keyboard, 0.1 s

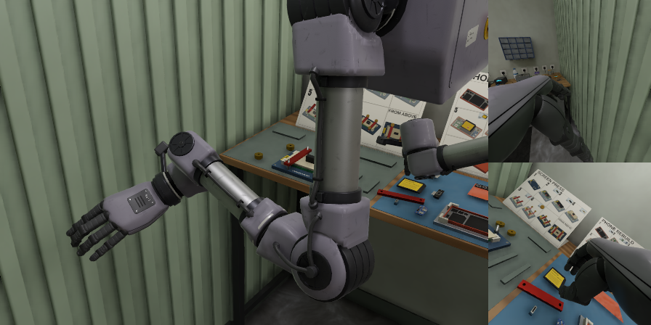R 431 657 1224, 8 96 28, 42 -29 86, 30, tips 15 25 124, 22 69 125, 5 70 125, -11 40 66, -27 38 59. L -267 567 811, -58 78 22, 63 26 73, 96, tips 15 12 123, 26 -105 124, 5 -106 125, -16 -106 122, -40 -102 103. Base. Camera 1630, 0 47 88, 100 1 0

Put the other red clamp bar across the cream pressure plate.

R> f9 s1
